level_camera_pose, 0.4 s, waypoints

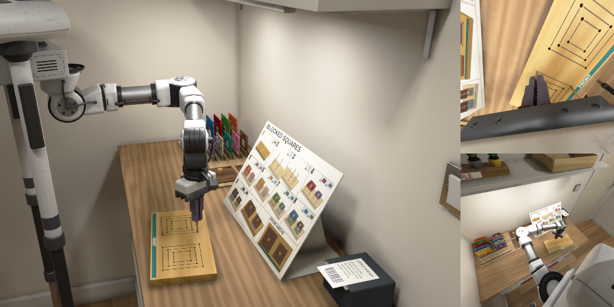R -93 628 1064, 0 100 0, -67 0 -74, 3. Base. Camera 702, 0 38 92, 100 0 0
R477657516500600500433500426003 B500500500

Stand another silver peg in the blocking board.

R477659516500600500433500426000
